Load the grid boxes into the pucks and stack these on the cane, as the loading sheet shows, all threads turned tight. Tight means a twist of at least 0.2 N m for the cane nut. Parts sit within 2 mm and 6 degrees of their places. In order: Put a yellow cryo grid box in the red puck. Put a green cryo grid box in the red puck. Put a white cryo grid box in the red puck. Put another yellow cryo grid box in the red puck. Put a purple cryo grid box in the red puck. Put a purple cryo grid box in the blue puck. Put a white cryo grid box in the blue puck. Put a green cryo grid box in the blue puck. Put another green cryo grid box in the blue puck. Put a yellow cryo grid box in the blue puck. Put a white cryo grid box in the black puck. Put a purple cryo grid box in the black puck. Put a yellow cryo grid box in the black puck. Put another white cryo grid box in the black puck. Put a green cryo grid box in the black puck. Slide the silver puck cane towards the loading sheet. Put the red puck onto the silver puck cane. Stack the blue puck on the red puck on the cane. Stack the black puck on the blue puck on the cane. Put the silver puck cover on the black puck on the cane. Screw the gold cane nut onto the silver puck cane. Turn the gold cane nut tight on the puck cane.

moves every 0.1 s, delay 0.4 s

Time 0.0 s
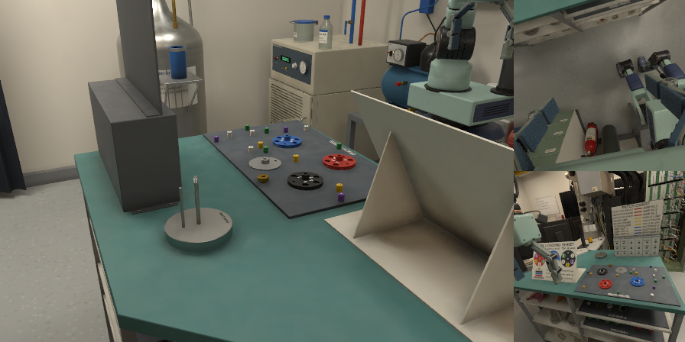C525 R633549529500600500455500589138e655468613

hold
R500498500
R500492500e500492500
R500483500e500483500
R500477500e500478500
R500474500e500478500
R500476500e500479500
R500479500e500479500
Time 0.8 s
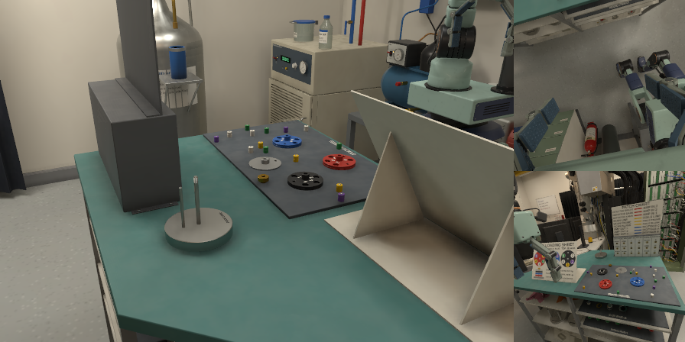C525 R633545529500600500455500589138e655465614

R500479500e500479500
R500480500e500480500
R500480500e500480500
R500484500e500480500
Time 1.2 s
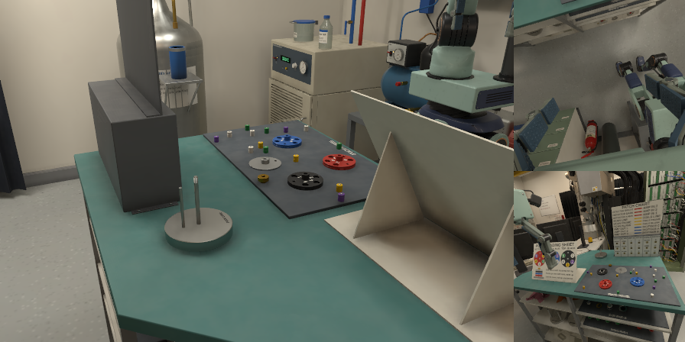C525 R633535529500600500455500589138e655456614

R500490500e500483499
hold
hold
hold
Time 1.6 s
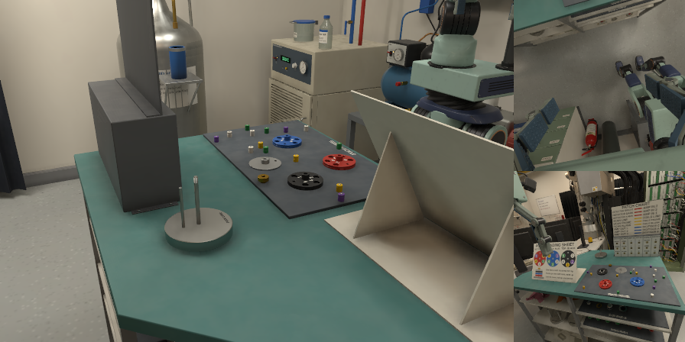C525 R633526529500600500455500589138e655447614

hold
hold
B501501500
B504504500
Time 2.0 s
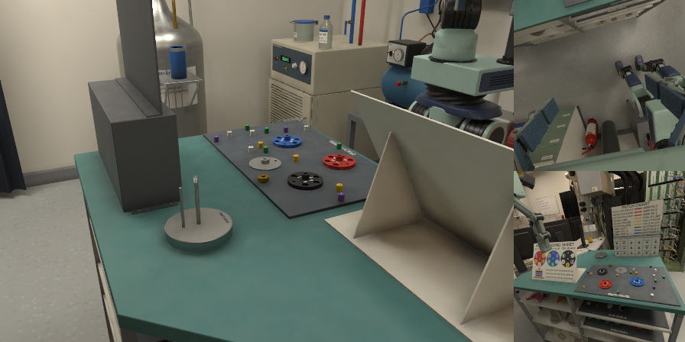C525 R633526529500600500455500589138e655445613

B508509500
B513515500
B517520500
B520524500
B524528500
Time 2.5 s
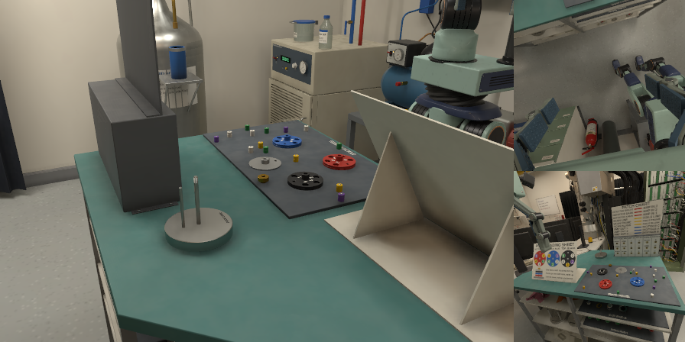C525 R632526528500600500455500589138e655445613

B527531500
B529533500
B531536500
B532536500
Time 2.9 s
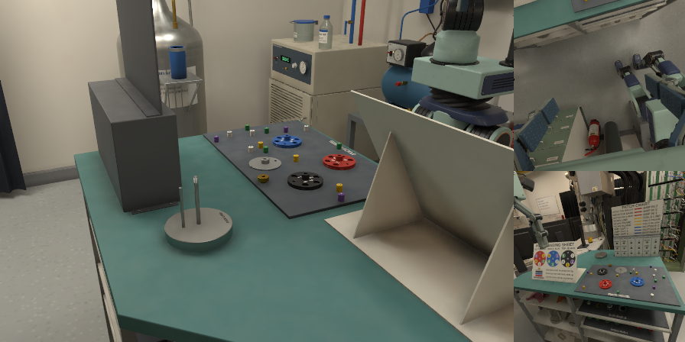C525 R630526518500600500455500589138e652445602

B532536500
B531536500
B530535500
B528533500
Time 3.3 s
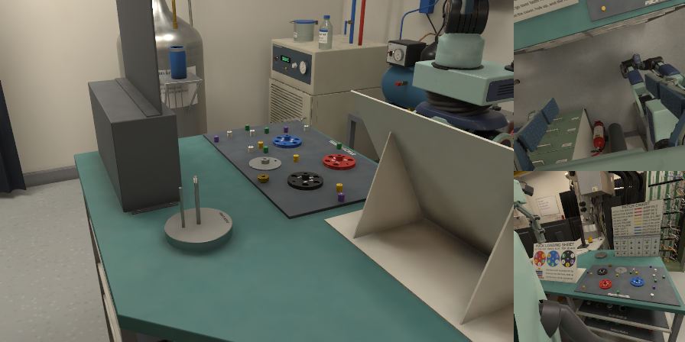C525 R625526499500600500455500589138e647445584

B527530500
B524527500
B520523500
B516520500
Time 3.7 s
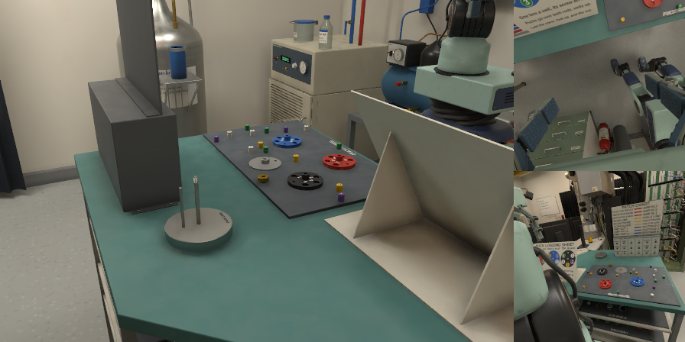C525 R620526479500600500455500589138e642445564

B512514500
B508509500
hold
hold
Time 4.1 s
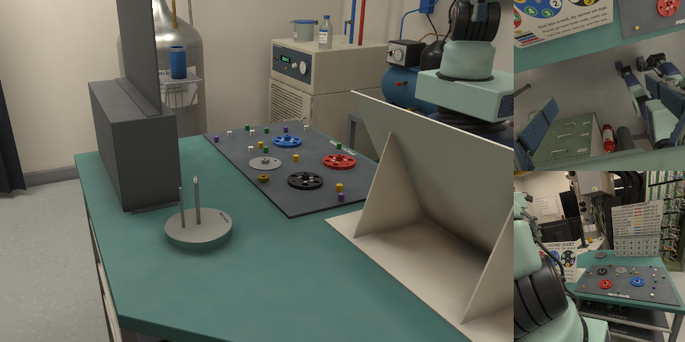C525 R616526464500600500455500589138e638445548

hold
hold
hold
R494508504500499500460
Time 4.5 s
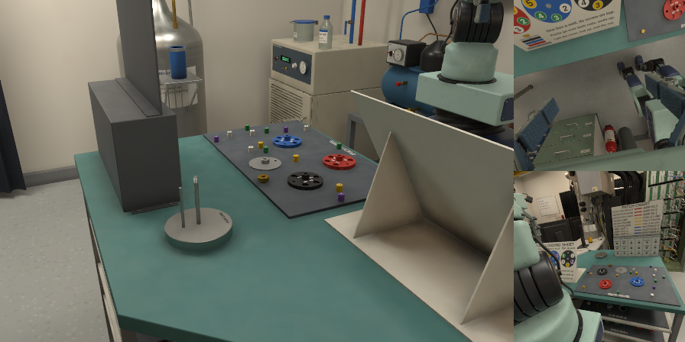C525 R614526458500600500455500589138e637445543

R488517509500499500460
R479529514500499500460
R474537519500499500460
R472541522500498500460
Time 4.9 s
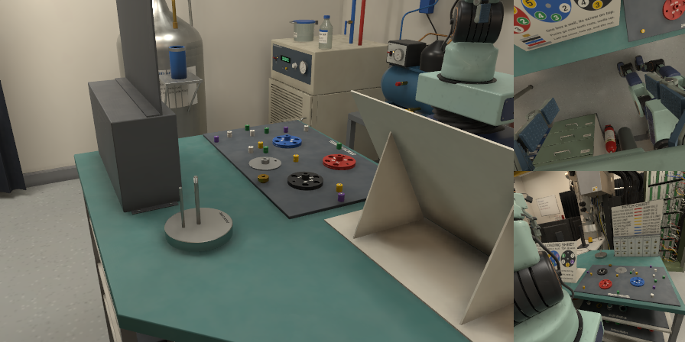C525 R614526458500600500454500589138e637445543

R471542524500498500460
R473541524500499501460
R474542525500499501460
R475543525500498501468
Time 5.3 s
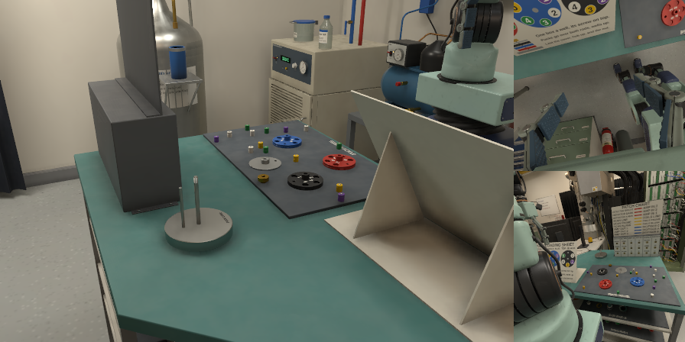C525 R605540465501600500453500588097e635445544

R476543525
R478545526500499501500
R480545525500499501500
R482546524500498500500
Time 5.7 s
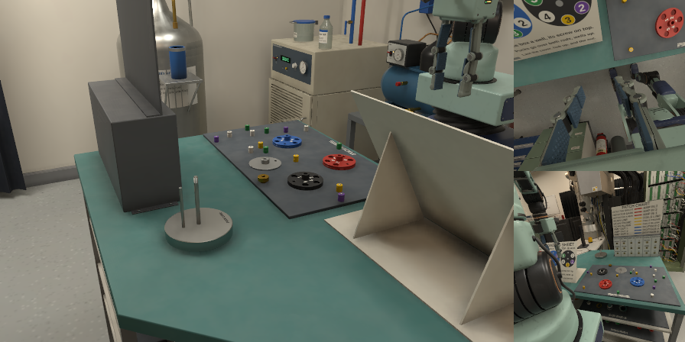C525 R593558476501600500451500587039e632445541

R484547523
R487548521500499501500
R490548517500499501500
R494539510
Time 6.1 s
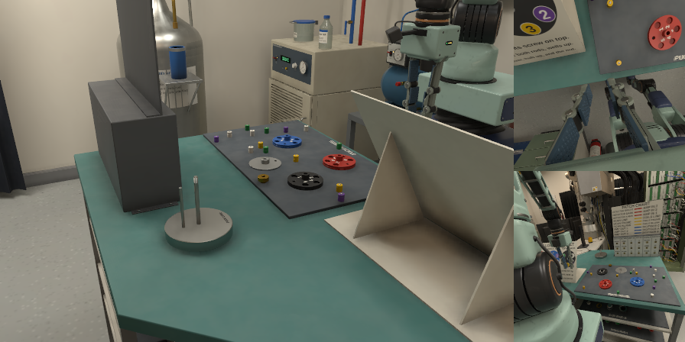C525 R585575485500600500449500586029e627447536

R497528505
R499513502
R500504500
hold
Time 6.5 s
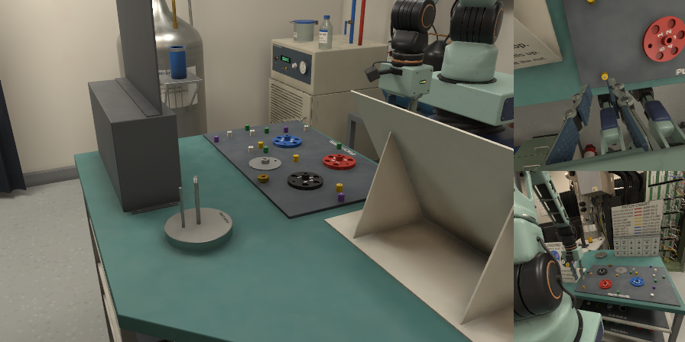C525 R578599495501600500447500585029e612455524

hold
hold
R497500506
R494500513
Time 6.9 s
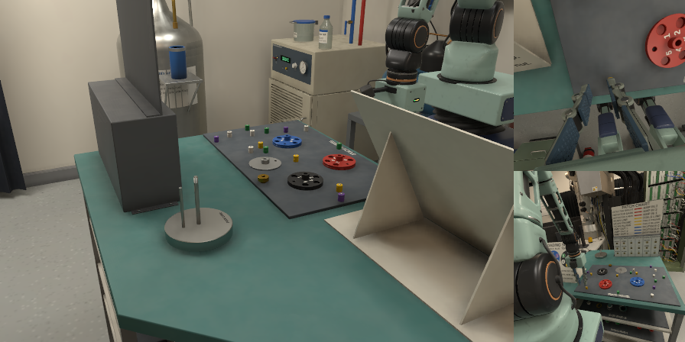C525 R578604495500600500447500585029e610457522

R490500521
R488500526
R489499523
R492499517
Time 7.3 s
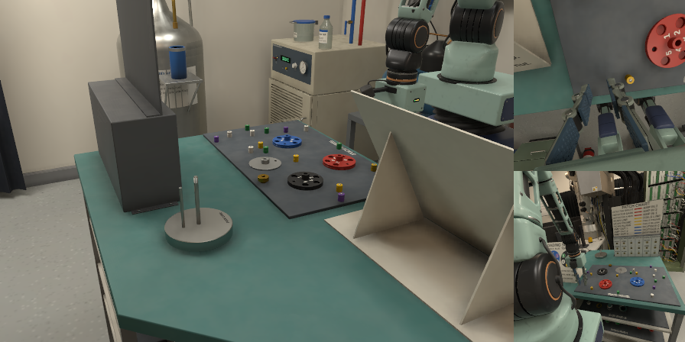C525 R577604496500600500447500585029e610456523

R496500509
hold
hold
hold
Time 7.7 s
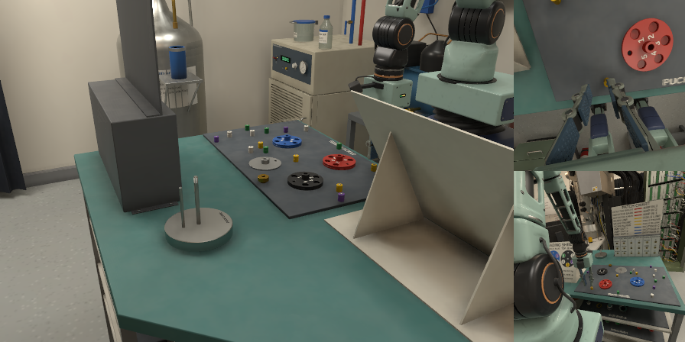C525 R573604506500600500447500585029e607456528

R500507500
R499514500
R499515500
R500511500500500500478
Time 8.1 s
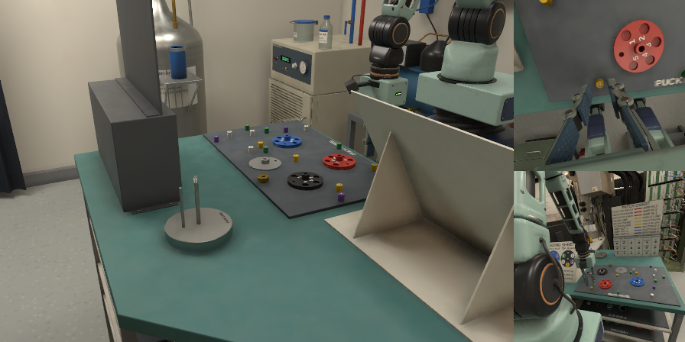C525 R572604508500600500447500585029e606455529

R501507500
R500503500
hold
R500500500
